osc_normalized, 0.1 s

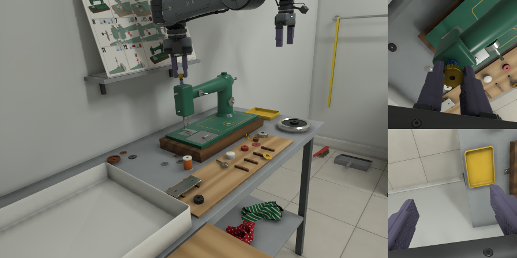R 159 -365 331, 0 0 -100, 0 100 0, 94. L 285 179 279, 0 0 -100, -77 -64 0, 24. Base. Camera -430 854 449, 66 -66 -36, -73 -68 -7

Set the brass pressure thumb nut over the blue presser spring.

[0.000, 0.000, 0.000, 0.000, 0.000, 0.000, -1.00, 0.000, 0.000, 0.000, 0.000, 0.000, 0.000, 0.25, 0.000, 0.000, 0.000]
